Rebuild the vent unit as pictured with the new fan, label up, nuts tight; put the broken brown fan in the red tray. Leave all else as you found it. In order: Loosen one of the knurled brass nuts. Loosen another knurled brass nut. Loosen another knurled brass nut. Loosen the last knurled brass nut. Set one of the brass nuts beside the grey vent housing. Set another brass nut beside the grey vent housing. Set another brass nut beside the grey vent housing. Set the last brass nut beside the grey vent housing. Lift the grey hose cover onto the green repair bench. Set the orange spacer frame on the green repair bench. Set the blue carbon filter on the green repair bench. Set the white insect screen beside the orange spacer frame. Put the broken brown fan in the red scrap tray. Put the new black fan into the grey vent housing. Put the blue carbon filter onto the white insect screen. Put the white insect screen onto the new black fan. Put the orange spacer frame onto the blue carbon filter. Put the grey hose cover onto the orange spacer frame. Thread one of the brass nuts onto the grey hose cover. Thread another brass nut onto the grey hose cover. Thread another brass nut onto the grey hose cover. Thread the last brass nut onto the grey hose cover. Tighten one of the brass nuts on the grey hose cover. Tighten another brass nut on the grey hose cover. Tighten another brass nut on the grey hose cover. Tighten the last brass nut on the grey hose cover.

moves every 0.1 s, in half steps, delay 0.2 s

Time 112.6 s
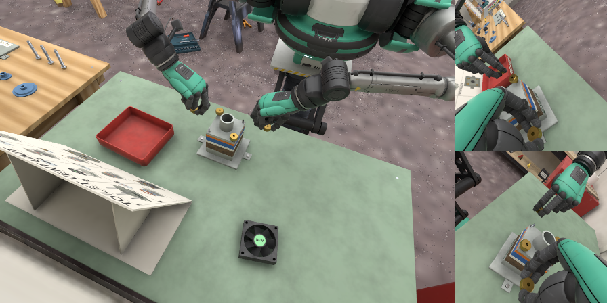C552 R482625379500600499592499460013t515532624i524560626m506561625r490543556l478542551e457572468 L536628365501600501592500462014t515468624i524441625m506439625r490457556l478458551e640571351

R495572503500498500500t502515496 L504564498t501488496m500507497
R499544503t502517495i498489497m500494498 L503540501t500489497m500506497
R501528502t502518494i498489496 L503526501t500490497i499505498
R500522500t501512496i498491496m500496498 L500520500m500505498
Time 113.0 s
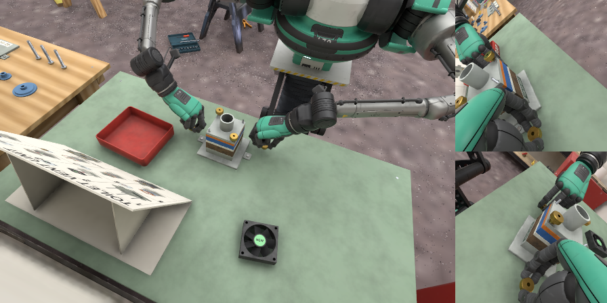C552 R481642379500600499592499461014t515532624i524560626m506561625r490543556l478542551e456575467 L537643364502600501592499462014t515469624i524441625m506439625r490457556l478458551e639577351

R500512500i498491497 L500510500
L500504500
Rt502513496
hold
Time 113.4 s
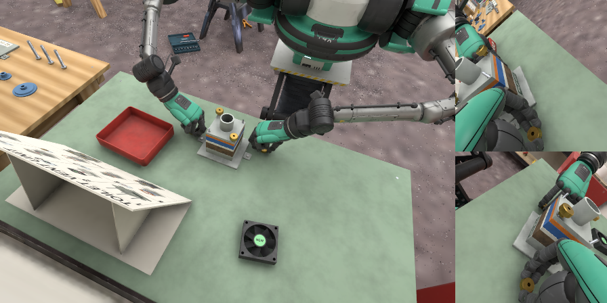C552 R481645379500600499592499461014t515531624i524559626m506561625r490543556l478542551e456575466 L537646364502600501592499462014t515469624i524441625m506439625r490457556l478458551e639579351

Rt502510498i498494498m500497499 Lt501492498i499504499m500504499
Rt501503499i499498499m500499499 Lt500497500i500501500m500501500
R500500500500502500500t500499500i500501500m500501500 Lt500501500i500499500m500499500
Rt500499500m500501500 Lt500501500i500499500m500499500
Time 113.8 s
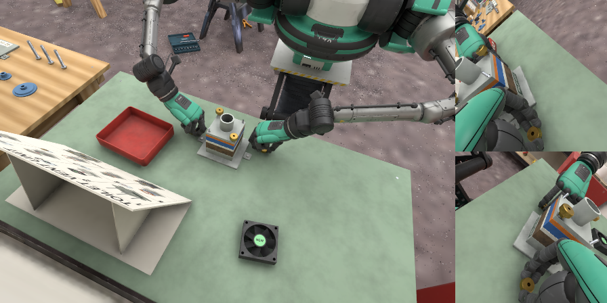C552 R481645379500600499592499461014t515531624i524559626m506561625r490543556l478542551e456575466 L537646364502600501592499462014t515469624i524441625m506438625r490457556l478458551e639579351

R500500500500500500500t500499500i500502500m500502500 L500500500t500502500i500498500m500498500
R500494500t500498500i500502500m500503500 L500494500t500502500i500498500m500497500
R500486500t500494500i500507500m500506500r500499501l500499501 L500486500t500505500i500493500m500494500r500501501l500501501
R500476500t500490500i500513499m500511500r500497503l500500503 L500476500t500511500i500487500m500489500r500501502
